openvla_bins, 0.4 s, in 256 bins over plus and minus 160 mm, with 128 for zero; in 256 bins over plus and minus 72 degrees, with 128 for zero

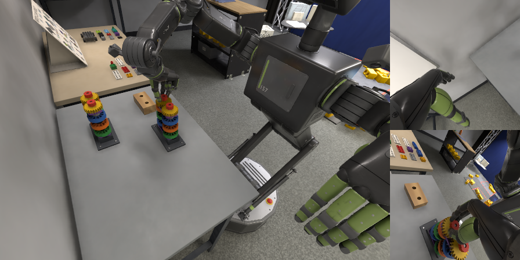R -116 -121 648, -8 69 72, 41 -63 65, 16, tips 15 31 124, 23 59 124, 6 65 126, -10 43 56, -22 42 51. L 203 104 278, -7 70 71, 84 -34 41, 96, tips 15 12 123, 21 -106 124, 4 -106 125, -13 -107 122, -28 -104 102. Base. Camera 565, 7 -70 -71

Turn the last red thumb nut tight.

128 128 128 131 100 100 68 128 119 130 128 134 129 128 137 130 128 127 128 128 128 128 128 128 128 128 128 128 255 128 128 128 128 128 128 128 128 128 128 128 128 128 128 128 128 128 128
